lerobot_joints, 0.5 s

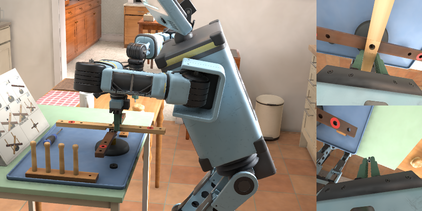R joints 130 73 -105 142 -88 86 -148, 326 -286 147, 0 1 -100, 60 -80 0, 10. L joints 123 14 -103 118 91 -77 -78, 351 6 108, 0 0 -100, -2 -100 0, 31. Torso joints 417. Base. Camera 46 1662 759, 8 -95 -32, -99 -10 4
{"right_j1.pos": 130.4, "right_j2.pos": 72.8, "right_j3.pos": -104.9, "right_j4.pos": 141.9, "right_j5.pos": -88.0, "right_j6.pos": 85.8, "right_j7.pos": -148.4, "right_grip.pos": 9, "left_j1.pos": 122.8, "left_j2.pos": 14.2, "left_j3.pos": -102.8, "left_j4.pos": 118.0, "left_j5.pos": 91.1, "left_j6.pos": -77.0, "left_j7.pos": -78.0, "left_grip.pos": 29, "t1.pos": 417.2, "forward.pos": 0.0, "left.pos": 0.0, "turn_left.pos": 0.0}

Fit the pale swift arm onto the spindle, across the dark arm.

{"right_j1.pos": 130.3, "right_j2.pos": 72.8, "right_j3.pos": -104.9, "right_j4.pos": 141.9, "right_j5.pos": -88.0, "right_j6.pos": 85.8, "right_j7.pos": -148.4, "right_grip.pos": 0, "left_j1.pos": 122.5, "left_j2.pos": 13.6, "left_j3.pos": -102.9, "left_j4.pos": 118.6, "left_j5.pos": 90.6, "left_j6.pos": -76.9, "left_j7.pos": -76.6, "left_grip.pos": 0, "t1.pos": 417.3, "forward.pos": -0.1, "left.pos": -0.1, "turn_left.pos": 0.0}
